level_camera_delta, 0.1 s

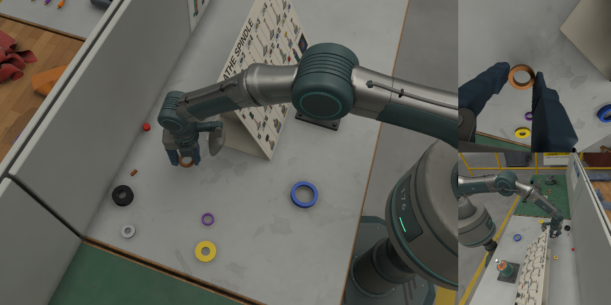R -94 1053 525, 10 100 0, 100 -10 1, 45. Base. Camera 1116, 0 89 46, 100 -1 0

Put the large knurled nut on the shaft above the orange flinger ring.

R522444497501496496491 B500500500
